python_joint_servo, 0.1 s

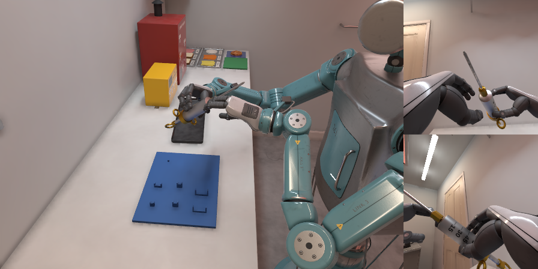R joints 43 29 -25 92 117 -38 -20, 563 -75 303, 3 96 -28, 73 17 66, 29, tips 15 22 124, 22 66 125, 4 67 125. L joints 55 21 -59 134 -16 -78 92, 494 -12 333, 64 -59 -49, -73 -27 -63, 36, tips 15 -21 124, 21 -72 125, 4 -72 125. Torso joints 313. Base. Camera 501 717 728, 4 -84 -54, -100 -5 1
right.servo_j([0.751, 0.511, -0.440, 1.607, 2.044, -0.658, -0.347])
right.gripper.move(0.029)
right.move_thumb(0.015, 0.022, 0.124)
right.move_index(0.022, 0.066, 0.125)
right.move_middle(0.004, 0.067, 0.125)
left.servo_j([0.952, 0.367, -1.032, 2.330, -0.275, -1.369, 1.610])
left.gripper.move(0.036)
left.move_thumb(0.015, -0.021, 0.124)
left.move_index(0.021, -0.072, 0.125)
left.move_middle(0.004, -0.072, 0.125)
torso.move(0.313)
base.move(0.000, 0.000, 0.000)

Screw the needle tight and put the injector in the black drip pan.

right.servo_j([0.747, 0.506, -0.437, 1.603, 2.049, -0.664, -0.359])
right.gripper.move(0.014)
right.move_thumb(0.018, 0.045, 0.118)
right.move_index(0.020, 0.052, 0.121)
right.move_middle(0.004, 0.060, 0.123)
left.servo_j([0.979, 0.332, -1.008, 2.313, -0.241, -1.380, 1.617])
torso.move(0.315)
